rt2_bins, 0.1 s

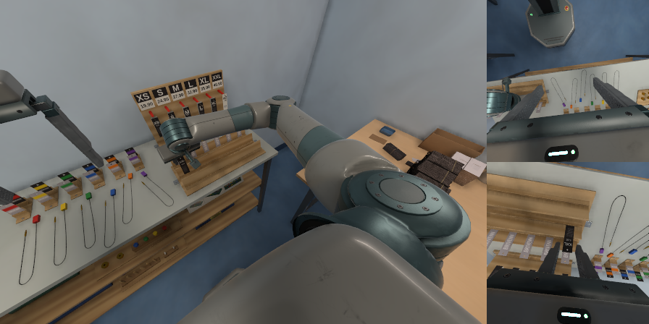R 636 -111 116, 52 -1 -86, 1 100 0, 39. L 473 131 373, 0 0 -100, 0 100 0, 128. Base. Camera 118 -46 619, 53 -39 -75, -60 -80 0

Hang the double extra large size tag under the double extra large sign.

0 131 128 123 128 128 128 176 128 128 128 128 128 128 0 128 128 128
